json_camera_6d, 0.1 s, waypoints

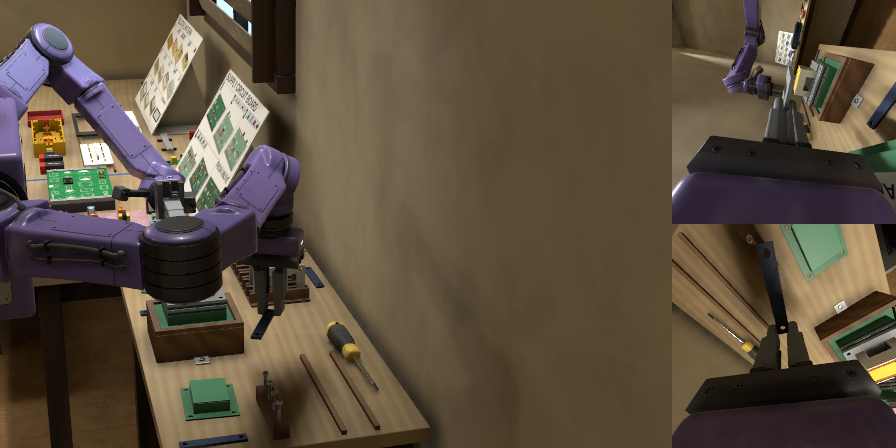R -100 125 1666, -1 94 35, -98 -7 17, 15. L -280 -5 1908, 28 34 -90, -2 94 35, 5. Base. Camera 1591, 2 -94 -35
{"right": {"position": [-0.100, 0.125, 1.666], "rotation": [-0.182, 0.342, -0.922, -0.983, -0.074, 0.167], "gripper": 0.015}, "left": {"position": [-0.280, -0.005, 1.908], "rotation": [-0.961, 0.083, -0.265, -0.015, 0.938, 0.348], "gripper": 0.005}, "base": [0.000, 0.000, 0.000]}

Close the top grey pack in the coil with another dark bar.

{"right": {"position": [-0.140, 0.036, 1.726], "rotation": [-0.601, 0.268, -0.753, -0.799, -0.221, 0.559], "gripper": 0.000}, "left": {"position": [-0.280, -0.005, 1.908], "rotation": [-0.961, 0.081, -0.264, -0.020, 0.933, 0.360], "gripper": 0.000}, "base": [0.000, 0.000, 0.000]}
